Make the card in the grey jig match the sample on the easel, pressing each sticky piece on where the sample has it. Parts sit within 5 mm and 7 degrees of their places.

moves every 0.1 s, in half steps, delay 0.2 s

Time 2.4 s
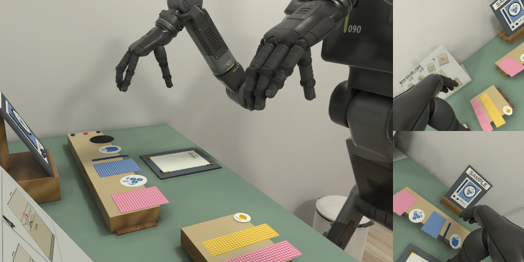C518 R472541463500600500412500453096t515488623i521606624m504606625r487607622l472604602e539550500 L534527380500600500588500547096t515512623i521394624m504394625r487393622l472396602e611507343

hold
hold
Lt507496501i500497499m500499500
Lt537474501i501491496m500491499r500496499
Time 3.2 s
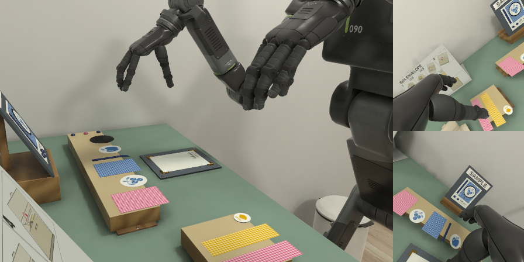C518 R473541463500600500412500453096t515488623i521606624m504606625r487607622l472604602e539550500 L534527380500600500588500547081t566473618i523378616m504376622r487383618l470394602e611507343

Lt480471483i501495495r498491492l495493493
Lt488492497i501497497m500500499l498498497
Lt494502506i501506506m500530520r501512510l499502501
Lt492511513i502518514m500585515r503561521l502526513
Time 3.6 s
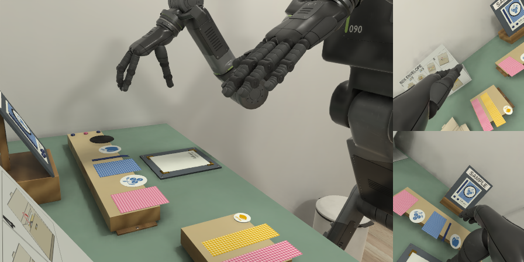C518 R473541463500600500412500453096t515488623i521606624m504606625r487607622l472604602e539550500 L534527380500600500588500547030t561399576i526361602m505348603r483357600l462381590e611507343

Lt485517516i502525517m501604473r506598492l511566504
Lt478518511i502515510m501572443r506584449l516576470
Lt482512505i501511505r503539440l511547450
Lt490504501i500508503
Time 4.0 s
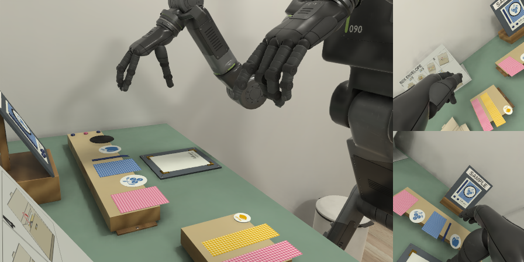C518 R473541463500600500412500453096t515488623i521606624m504606625r487607622l472604602e539550500 L534527380500600500588500547000t546412592i529381617m505452601r489444608l470435603e611507343

Lt498503501m500500493
Lm500499495l501499496
Rm500498500
Ri498500500m500481499r500489501l500498501
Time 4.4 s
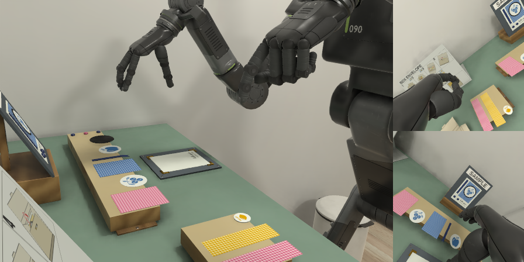C518 R473541463500600500412500453096t515488623i521606624m504606625r487607622l472604602e539550500 L534527380500600500588500547000t533420594i529390621m505460567r490462559l478463556e611507343

Ri496500500m500456485r500458494l502476507
Ri495500500m502446462r502437467l506446496
Rm502461457r503451448l507440468
Ri498500500m502484471r502479458l505464455
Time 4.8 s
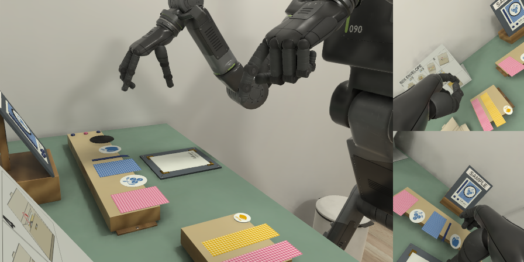C518 R473541463500600500412500453085t515488623i518605624m504570616r487575619l473587608e539550500 L534527380500600500588500547000t533422595i529390621m505459564r490462559l478462555e611507343

Rl501490466
Rm500499494l500501485
Ri500499500m500500495r500501495
R506502502498500506500t500506501i500494501l501501497e509510513 L499502508500506500500
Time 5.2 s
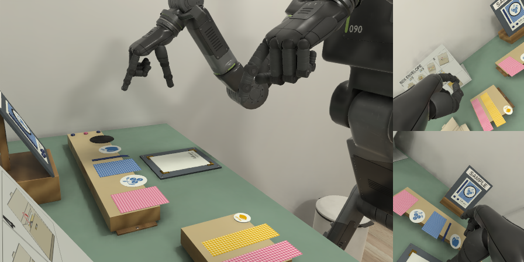C518 R473541463500600500412500453072t515488623i515605624m506544579r490539570l478538564e539550500 L534527380500600500588500547000t533422595i529390621m505459564r490462559l478462555e611507343

R514508503491502513500t500511501i500489501e526524536 L493508516500516502500
R522518503486504523500t500512501i500486501l500500499e546538557 L486516527500526504500
R528524506482504529500t500513500i500486500e563546570 L482520535500534504500
R532528506480504533500t500512500i500487500e577546577 L479524541502540504500
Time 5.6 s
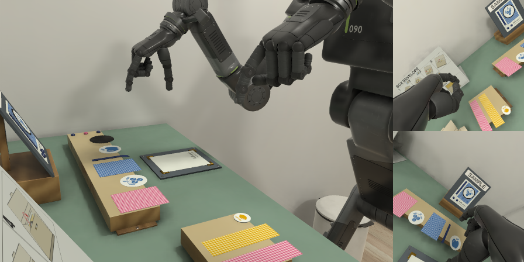C518 R474543463494600497412493454058t515496624i515596625m506544574r490540566l479539560e541552503 L533528381500600500591500541000t533422595i529390621m505459564r490462559l478462555e611508343

R532528504480504535500t500513500i500487500e585540580 L479524541502542504500
R530526502480504535500t500513500i500488500e594534568 L479524541502542504500
R532528502478504535500t500511500i500488500e607530551 L479526539502542504500
R530528504478504533500t500509500i500490500e609524545 L477526539502540506500
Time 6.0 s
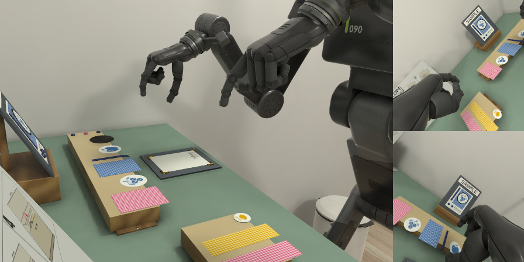C518 R478548463472595485415468459034t515512624i515578625m506544574r490540566l478539560e555560517 L528533389497600501599503515000t533422595i529390621m505459564r490462559l478462555e611511344

R530530504480506535500t500509500i500496500e607514549 L477524539502542506500
R530530504480506535500t500499500i500499500e601504549 L477524541500542506500
R530530504480504535500t501508498i501489497m500500499r500500499l501500499e600500537 L477526539500542504500
R528528504480504533500t500502500i500498500m500500501r500500501l501500500e591498518 L477526539502540504500
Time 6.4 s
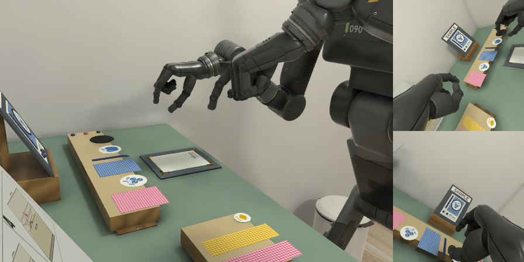C518 R484554463448581472425442469017t515524625i516568625m506544574r490540566l478539560e580565530 L523539397495600503598506483000t533422595i529390621m505459564r490462559l478462555e609514346

R524524502484504529500t500506499i500497499m501500500r500501500e578498501 L477524539502540504500
R516516499489502519500t500514497i501489497m500500497r500501498l500501498e553498494 L477524539502540506500
Rt500501500i499500500m499500500r500500499l500500501 L477524539502542506500
Rt500506499i500495499m500500499r500500499l500500499 L477526539502542504500
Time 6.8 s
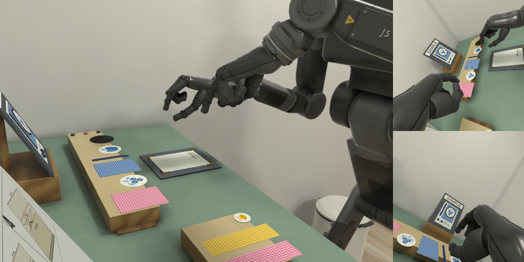C518 R488558464435567466436427477010t515528624i516563624m507544574r490541566l479539559e593564532 L519544404493600505591508460000t533422595i529390621m505459564r490462559l478462555e606516348

Rt500493502i499509502m500500502r500499501l500500501 L475526540502542504500
Ri499507502 L478522535500538504500
Rr500500501l500500501 L482518529500532504500
R502498500 L491512519500520504500
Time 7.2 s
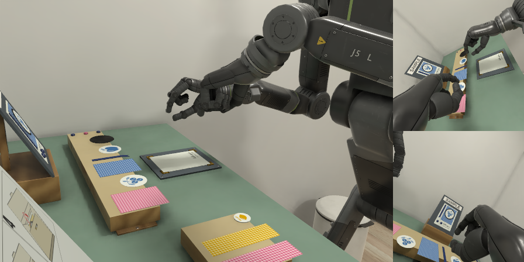C518 R488558463433566465437425479006t515531624i516562624m506544574r490540565l479539559e596564532 L514549412492599508576511436000t533422595i529390621m505459564r490462559l478462555e601518352

L497504510502510502500
L500500502
hold
hold
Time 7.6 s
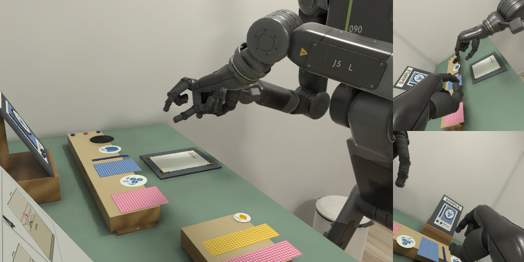C518 R488558463433566465437425479012t515528624i515566626m506544574r490540566l478539560e596564532 L512551415492599509567512427000t533422595i529390621m505459564r490462559l478462555e597519355

hold
hold
L502498500
hold
L502496500
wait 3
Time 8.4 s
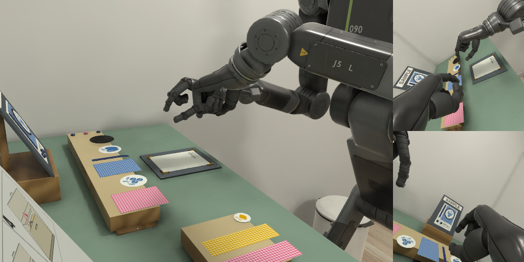C518 R488558463433566465437425479012t515528624i515566626m506544574r490540566l478539560e596564532 L512551415492599509567512427000t533422595i529390621m505459564r490462559l478462555e597519355

R496506498 L502510500
R490518495 L502526500
R479540491 L502556500
R469560484 L500576500
R461578479 L500590500
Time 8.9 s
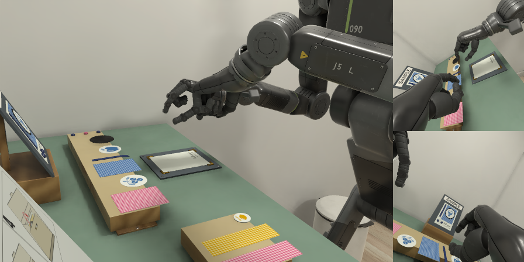C518 R487560463433566465437425479012t515528624i515566626m506544574r490540566l478539560e596564531 L512553415492599509567512427000t533422595i529390621m505459564r490462559l478462555e598520355

R457586477 L500588500
R457584477 L502570500
R463572479 L502544500
R475552486 L500520500
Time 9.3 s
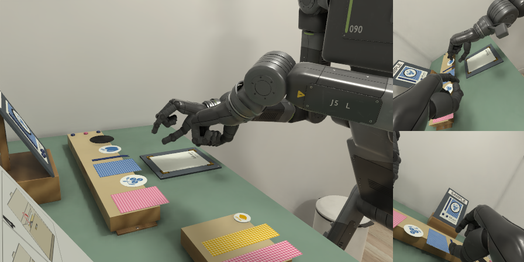C518 R480574459433566465437425478012t515528624i515566626m506544574r490540566l478539560e593566523 L512569415492599509567512427000t533422595i529390621m505459564r490462559l478462555e600527358

R484532493
R494514498
R498504500
hold
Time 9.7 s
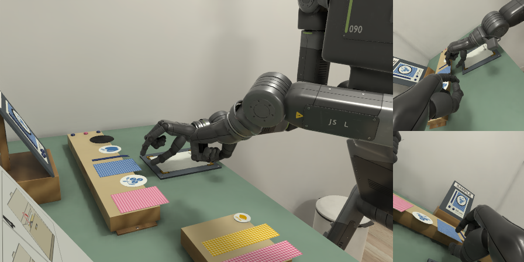C518 R474586456433566465438425479012t515528624i515566626m506544574r490540566l478539560e590567515 L512576415492599509567512427000t533422595i529390621m505459564r490462559l478462555e601530360

hold
R494500498
R486502493 L502498500
R475504488
R469502484
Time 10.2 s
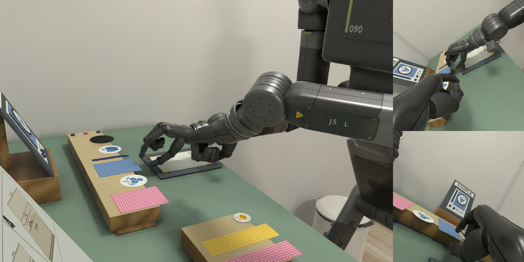C518 R474587456433566465437425479012t515528624i515566626m506544574r490540566l478539560e589567514 L512575415492599509567512427000t533422595i529390621m505459564r490462559l478462555e601530360

R467502484
R471500484
R477498486
R483498491
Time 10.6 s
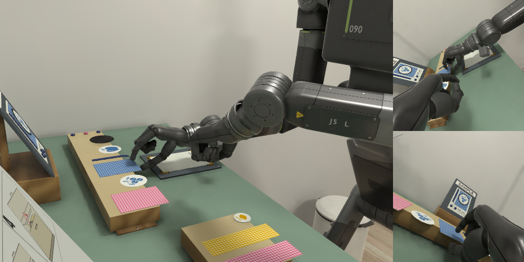C518 R468588453433566465437425479012t515528624i515566626m506544574r490540566l478539560e583566511 L512575415492599509567512427000t533422595i529390621m505459564r490462559l478462555e601530360

R490496495
hold
hold
hold
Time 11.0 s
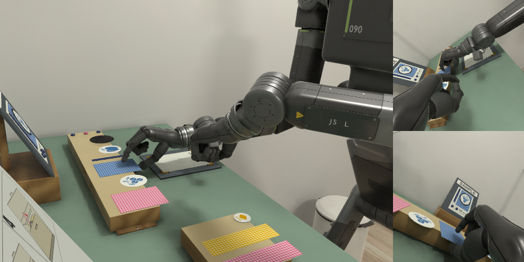C518 R464588451433566465437425479012t515528624i515566626m506544574r490540566l478539560e579566509 L512575415492599509567512427000t533422595i529390621m505459564r490462559l478462555e601530360

hold
Rt499506500i500495500
hold
Rt500505500i501494500
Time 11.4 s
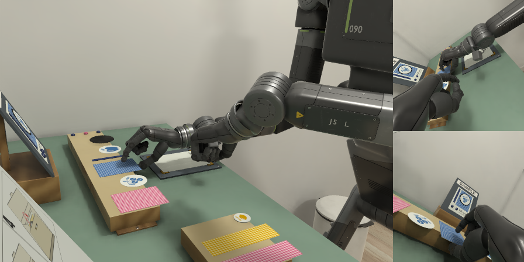C518 R464588451433566465437425479012t515528624i515566626m506544574r490540566l478539560e579566509 L512575415492599509567512427000t533422595i529390621m505459564r490462559l478462555e601530360

Rt501505500i501494500
Rt500504500i500494500
Rt500504500i500494500
Rt500505500
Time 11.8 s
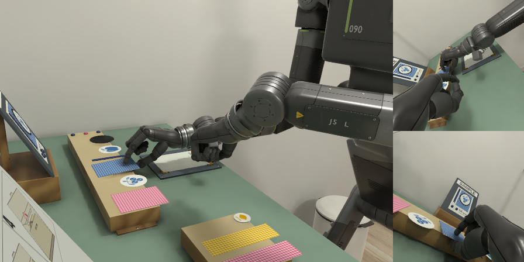C518 R464588451433566465437425479001t515535624i516558626m506544574r490540566l478539560e579566509 L512575415492599509567512427000t533422595i529390621m505459564r490462559l478462555e601530360

Rt501503499i501495498
Rt501507497i502491496m500500497r500500498l500500498
Rt501507497r500500497l501500497
R500494500t500508498m500500497r500500497
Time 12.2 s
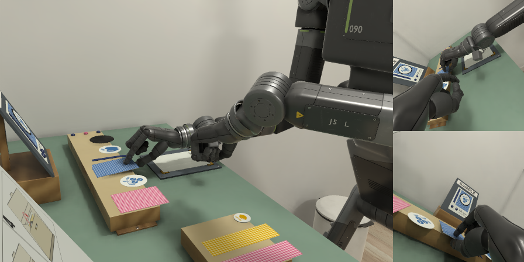C518 R464587451433566465438425479000t515536625i516556626m506544574r490540566l478539560e579566509 L512575415492599509567512427000t533422595i529390621m505459564r490462559l478462555e601530360

R498482500i501492498m500500497r500500497l501501497
R496468498m500500497r500500497
R494456498m500500497r500500497l500500498
R488446495i501492497m500500497r500500497l500500498
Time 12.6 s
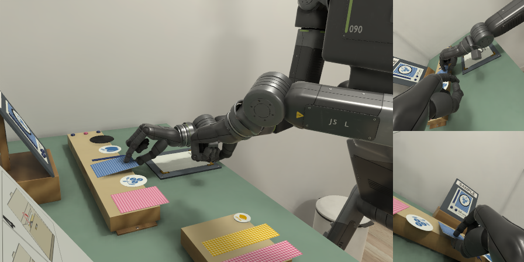C518 R463586451433566465437425479000t515538624i517555626m506544570r490540562l479540556e579566509 L512575415492599509567512427000t533422595i529390621m505459564r490462559l478462555e601530360

R483438491
R488434497t501505498i501494498m500500497r500501498l500501498
R505432510
R532444538500500502500 L498498504
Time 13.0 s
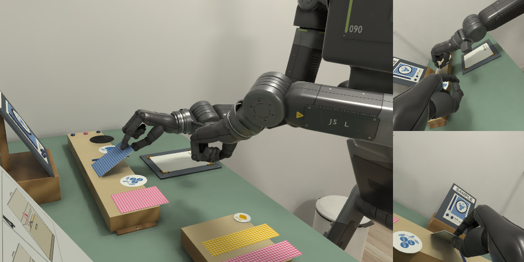C518 R461575449433566465437425479000t515540624i517552625m506544566r490540559l479540553e575566512 L512575415492599509567512427000t533422595i529390621m505459564r490462559l478462555e601530360

R558468566498500504500m500501499r499502499 L489500511
R572490585498500504500 L472504526
R576500591498500504500 L451510543
R574506585 L434514554
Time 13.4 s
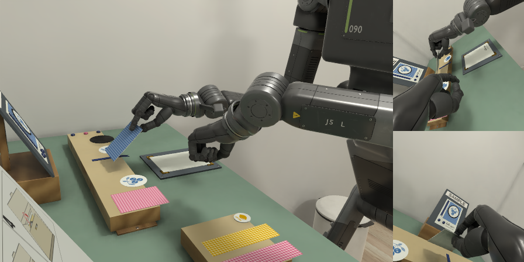C518 R468567458432565465438424479000t515540623i517552625m506544564r490542557l478541552e577566521 L510576416492599509567512427000t533422595i529390621m505459564r490462559l478462555e600530360

R573520575 L424516559e427492567
R570534561500500502500 L424516561
R565546544 L426514557
R554544530 L441514548
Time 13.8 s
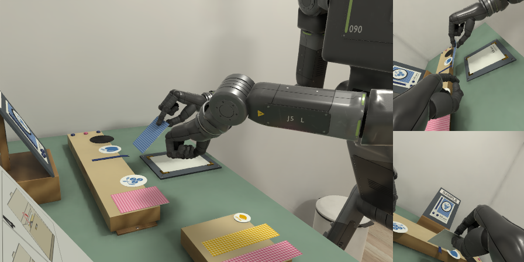C518 R482569474432564464439423479000t515540623i517552625m506545564r490543557l478541552e594564535 L497579427492599509567512427000t533422595i529390621m505459564r490462559l478462555e588530371

R539536519 L458508533
R521520509 L477504516
R510508503
L498498498
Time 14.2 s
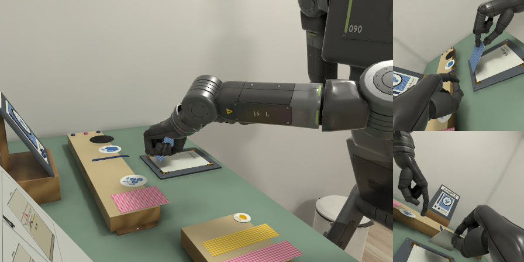C518 R491577480431563464440423480000t515540623i517552625m506545564r490543557l478541552e607561537 L487582436492599509567512427000t533422595i529390621m505459564r490462559l478462555e577528385

hold
hold
hold
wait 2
R502498496
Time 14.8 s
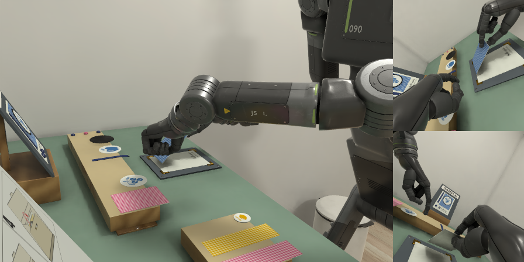C518 R492578480431563464440423480000t515540623i517552625m506545564r490543557l478541552e609560537 L486582436492599509567512427000t533422595i529390621m505459564r490462559l478462555e576528386

Rt502505499
hold
hold
R500506498498502500500
R500516496498504500500 L502498500
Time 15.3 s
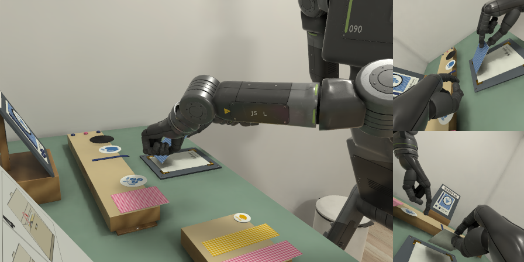C518 R492578480431563464440423480000t516540624i517552625m506545564r490543557l478541552e609560536 L486582436492599509567512427000t533422595i529390621m505459564r490462559l478462555e576528386

R504526498498506500500 L503502508
R510528501 L505508518
R516530505 L507516539
R517528509 L510522557e493504522
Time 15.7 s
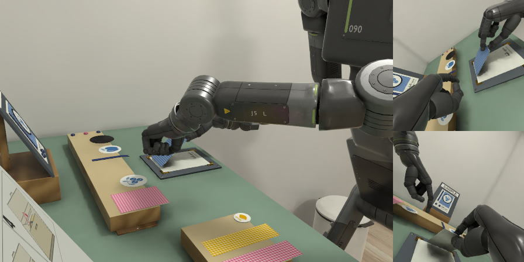C518 R492582479430563465439423482000t516540624i517552625m506545564r490543557l478541552e610561533 L486582437492599509567512427000t533422595i529390621m505459564r490462559l478462555e576528386

R515530509 L513526573e486494523
R514530507 L513528573e482488525
R512526503 L514532567e482486527
R510522501 L510534555e486494533
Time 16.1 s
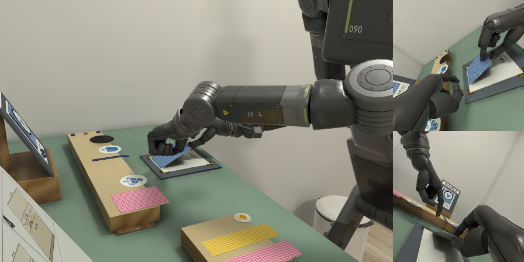C518 R495588481430563465439423482000t516539624i517552625m506545564r490543557l478541552e613561530 L488587448492599509567512427000t533422595i529390621m505459564r490462559l478462555e575528390

R506512500 L507536541e492504536
L504534528e498514534
L503530512
L502520504
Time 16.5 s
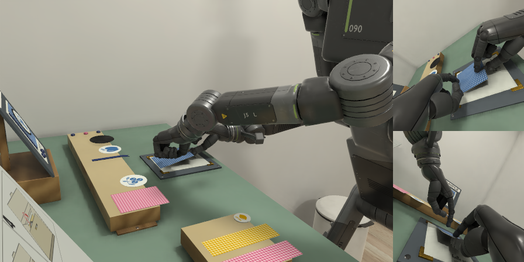C518 R497591482430563465439422483000t516539624i517552625m506545564r490543557l478541552e614560529 L489594459492599509567512427000t533422595i529390621m505459564r490462559l478462555e572527397

hold
Li500502501
L502508498i500502501
hold
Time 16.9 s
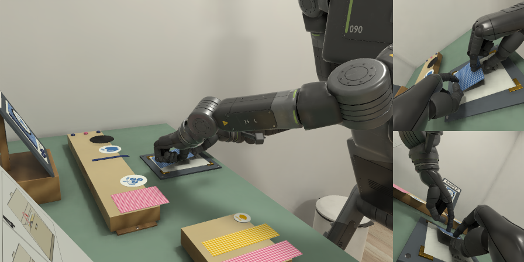C518 R497592482430563465439423482000t516538624i517552625m506545564r490543557l478541552e614561529 L489597460491599510567514427000t533422595i529389620m505459564r490462559l478462555e573529400

R500498498i500496499 L502508498496500498500i500503502
hold
hold
R500496498t501504499i500498499
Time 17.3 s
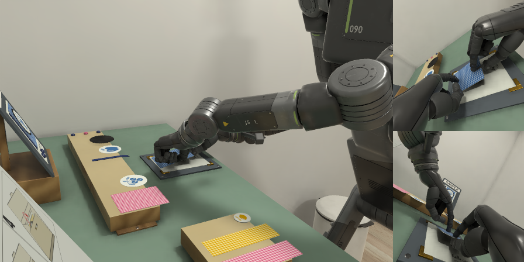C518 R497592482430563465439423482000t516538624i516552625m506545564r490543557l478541552e614561529 L489597460490599510567514427000t533422595i529388621m505459564r490462559l478462555e573530400

R498494498t501500500i500500499
Rt500499500i500501500
R498494498t501499500i500502500
Rt501499499i500503500
R500494498t501499499i500504500 L502510498
